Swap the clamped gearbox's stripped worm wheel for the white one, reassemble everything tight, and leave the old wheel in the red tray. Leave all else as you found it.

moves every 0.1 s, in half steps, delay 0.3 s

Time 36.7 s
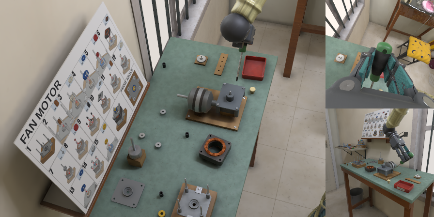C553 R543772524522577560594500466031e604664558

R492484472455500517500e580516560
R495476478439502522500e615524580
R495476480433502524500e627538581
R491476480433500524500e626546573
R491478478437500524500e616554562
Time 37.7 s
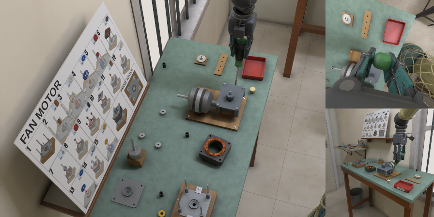C553 R538771510497600491594500465031e636681578

Re510512503
hold
hold
hold
hold
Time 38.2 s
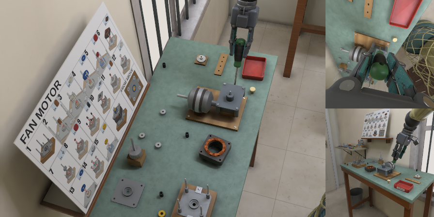C553 R537768508486591461594500466031e650690583

R502500498
R502500496
hold
hold
hold
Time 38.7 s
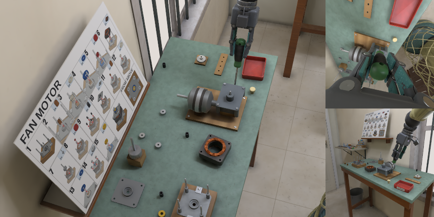C553 R537769508485591461594501466031e650690583

R498476492514508493500
R493452482527518484500
R486438465535534480500e422420464
R483436451539550476500e403410449
R485444453535562478500e405412443
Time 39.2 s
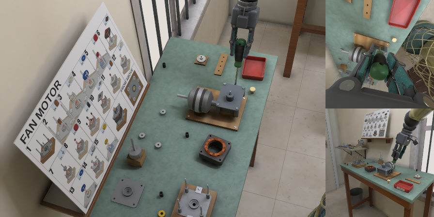C553 R537767507486593465593500463031e648688582

R490458465525568483500e425426448
R499474476513578489500e454448463
R507490484506590496500e479468477
R509498487502596500500e493476486
R509498487502598500500e495476488
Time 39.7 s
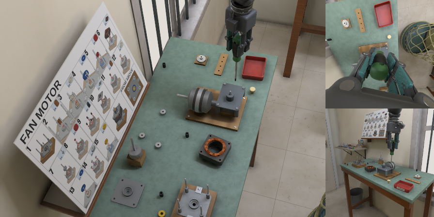C553 R534753497498600497565499424031e627666571

R507500488502598500500e495476488
R507500488502598500500e495476486
R507500488500598500500e495476486
R505498488500600500500e495472484
R505498488502602500500e495470484
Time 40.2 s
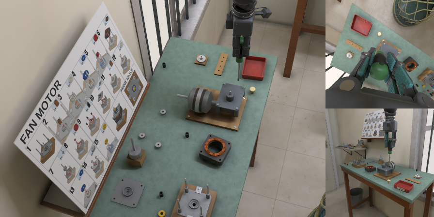C553 R536752494499600501482501402031e624659566

R505498488502604500500e495472482
R505498490502604500500e495470482
R506500492500602500500e497470482
R506500492500596500500e497470482
R506500492502578500500e497476484
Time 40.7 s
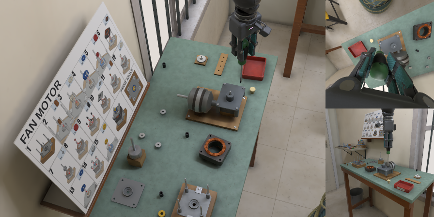C553 R538752490500600501410501457031e623651562

R504498494502554500500e499482488
R502498496500528500500
R500498498500510500500
hold
hold
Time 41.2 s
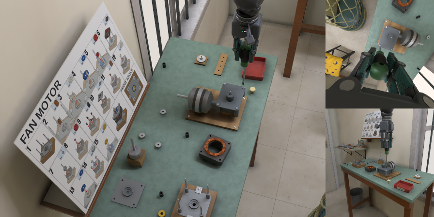C553 R539752488501600501406501533031e622644558

hold
hold
R500498500
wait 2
R502500498
R502506498500502500500
R502512498
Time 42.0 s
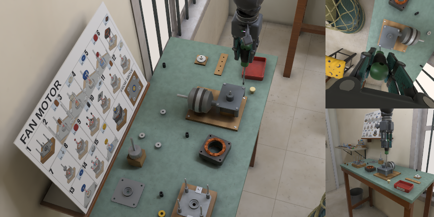C553 R539752488501600500407501537031e622644557

R500516498
R500516500
R500516500
R502510500
hold
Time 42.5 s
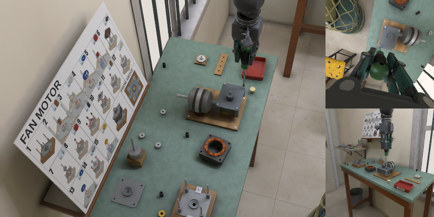C553 R539755488501600500408501538031e621644557

R500504500
hold
R500504500500496500500
R502504500500482500500e500514508
R502504498500464500500
